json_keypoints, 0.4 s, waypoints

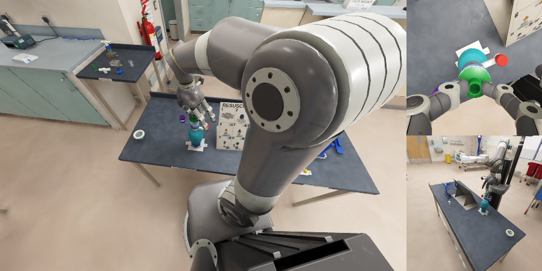R 472 89 283, 5 -9 -99, -74 -67 3, 14, tips 0 -19 174, 30 95 176, 0 18 176, -30 94 176. Base. Camera 7 141 781, 55 -12 -82, -21 -98 0
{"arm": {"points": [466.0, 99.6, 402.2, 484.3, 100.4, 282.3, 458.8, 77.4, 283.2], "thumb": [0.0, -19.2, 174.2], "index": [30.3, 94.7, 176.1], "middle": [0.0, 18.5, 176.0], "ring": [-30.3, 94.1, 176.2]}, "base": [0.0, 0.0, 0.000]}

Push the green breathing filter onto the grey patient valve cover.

{"arm": {"points": [466.4, 98.9, 403.4, 478.8, 94.5, 283.7, 464.0, 81.1, 284.4], "thumb": [0.0, -10.1, 171.1], "index": [30.3, 94.0, 176.0], "middle": [0.0, 4.2, 171.1], "ring": [-30.3, 94.2, 176.1]}, "base": [-0.1, 0.0, 0.000]}
